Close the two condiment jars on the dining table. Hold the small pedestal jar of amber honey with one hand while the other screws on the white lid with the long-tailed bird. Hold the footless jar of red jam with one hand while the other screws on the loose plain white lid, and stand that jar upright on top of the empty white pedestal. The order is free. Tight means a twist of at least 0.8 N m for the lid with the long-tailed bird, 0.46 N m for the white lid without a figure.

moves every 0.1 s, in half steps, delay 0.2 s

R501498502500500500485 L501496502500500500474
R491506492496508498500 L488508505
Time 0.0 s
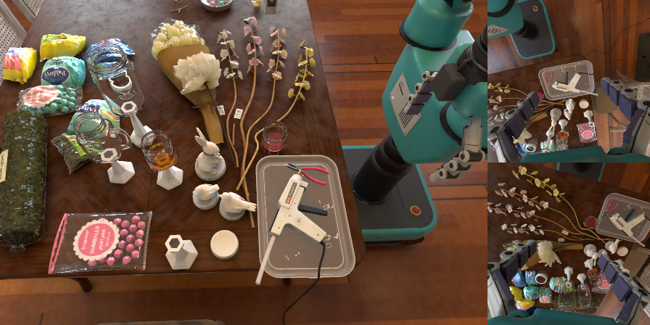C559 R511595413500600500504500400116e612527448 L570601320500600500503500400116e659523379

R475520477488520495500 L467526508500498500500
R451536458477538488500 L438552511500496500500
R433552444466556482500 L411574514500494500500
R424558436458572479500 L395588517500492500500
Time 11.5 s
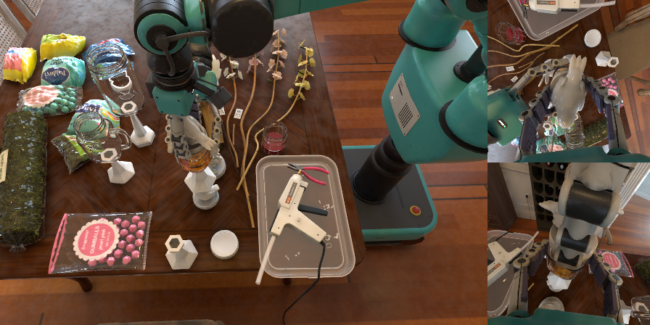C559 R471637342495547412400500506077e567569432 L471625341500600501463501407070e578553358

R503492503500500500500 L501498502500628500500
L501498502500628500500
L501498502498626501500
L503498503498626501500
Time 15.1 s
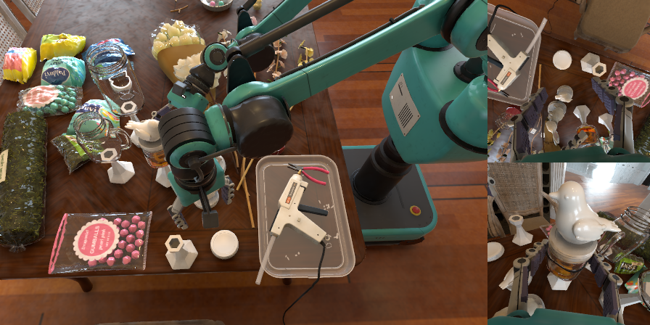C559 R446658355445547431422501563077e565575430 L480653310500600500427500432090e576559345

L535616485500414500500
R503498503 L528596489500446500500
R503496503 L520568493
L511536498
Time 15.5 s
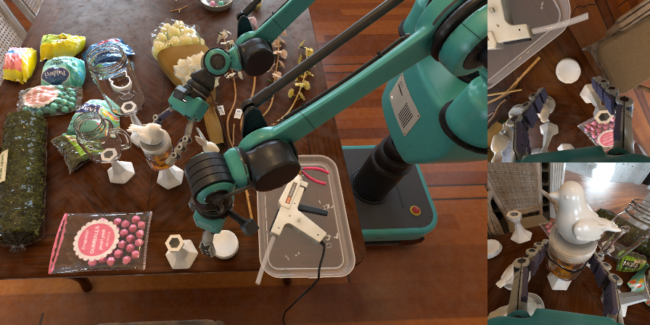C559 R446660355445547431422501563077e564576430 L485675307499600500473500404090e574565342

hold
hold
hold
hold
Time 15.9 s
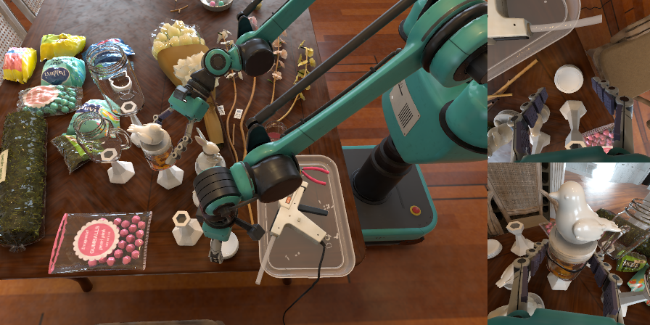C559 R446660355445547431422501563077e564577430 L487680306500600500476500403090e573567341

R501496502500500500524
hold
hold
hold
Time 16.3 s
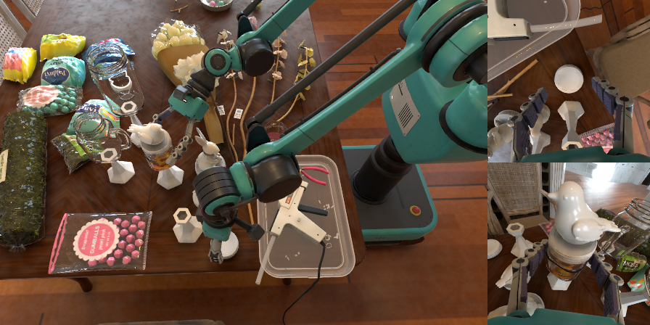C559 R446660355444547431422501563096e564577430 L487680306500600500475500403090e572567341

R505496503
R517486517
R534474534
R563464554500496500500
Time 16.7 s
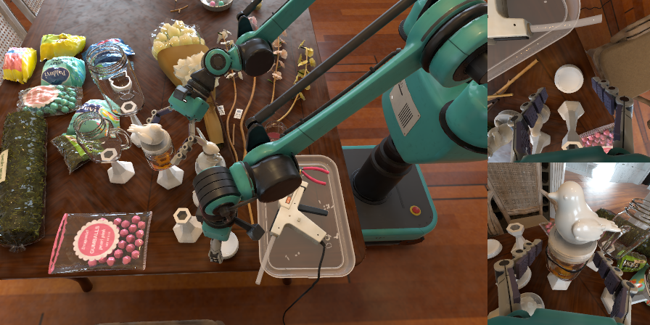C559 R446660356445547431422501563101e565576430 L487680306500600500475500403090e572567341

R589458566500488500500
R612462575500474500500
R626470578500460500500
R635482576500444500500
